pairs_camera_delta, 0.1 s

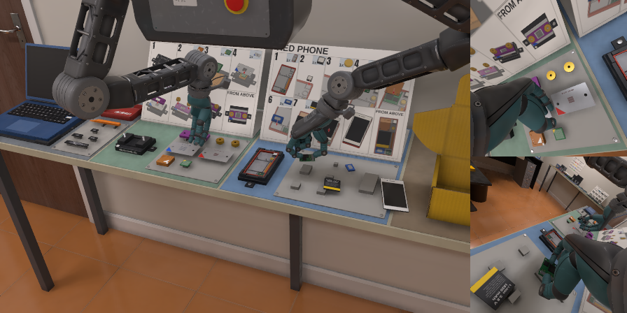R 196 5 1266, 13 85 51, -99 7 14, 15, tips 18 26 107, 17 66 108, 6 45 63, -10 42 56. L -106 -46 1373, -19 98 -7, -11 -9 -99, 15, tips 15 -32 124, 21 -62 126, 4 -62 125, -12 -63 122. Camera 743, -7 -84 -54

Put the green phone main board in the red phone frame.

R: position x=-40 y=-12 z=+25 rotation rx=-1.1 ry=-17.0 rz=-11.4 grip=-15 thumb thumb_x=+0 thumb_y=+5 thumb_z=-2 index index_x=+1 index_y=-6 index_z=-3 middle middle_x=+0 middle_y=+0 middle_z=+0 ring ring_x=+0 ring_y=+0 ring_z=+0 | L: position x=+0 y=+0 z=+0 rotation rx=+0.0 ry=+0.0 rz=-0.1 thumb thumb_x=+0 thumb_y=+1 thumb_z=+0 index index_x=+0 index_y=+0 index_z=-1 middle middle_x=+0 middle_y=+0 middle_z=+0 ring ring_x=+0 ring_y=+0 ring_z=+0
